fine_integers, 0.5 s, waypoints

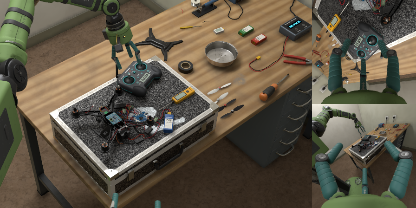R 494 -94 1188, -14 99 -7, 94 16 30, 102. L 339 609 991, 34 -13 -93, -74 -65 -18, 73. Camera 621 -748 2250, -9 68 -73, 99 17 3
49392,-9444,118763,-9660,-15369,-12912,10191,33897,60933,99086,-27660,13020,-5708,7267

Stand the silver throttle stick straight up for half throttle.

49358,-9460,118716,-9657,-15372,-12912,10200,33904,60930,103486,-27771,13064,-5323,8175
